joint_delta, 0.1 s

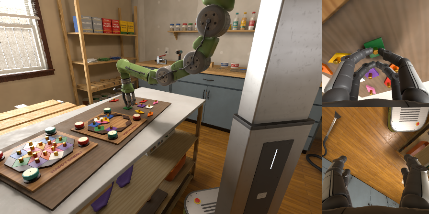R joints 44 -39 85 72 106 164 -29, 315 -425 148, 0 0 -100, 0 100 0, 126, tips 18 -74 147, 18 74 147, -18 74 147, -18 -74 147. L joints 46 19 32 50 140 128 -67, 449 540 36, 4 -10 -99, 92 39 0, 8, tips 19 12 146, 18 -12 147, -18 -5 146, -18 7 146. Torso joints 764. Base. Camera -613 558 442, 91 -19 -37, -20 -98 2

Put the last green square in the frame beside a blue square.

L500496518501485523486492t500491496i500514495m500511495r500489495 B500500500
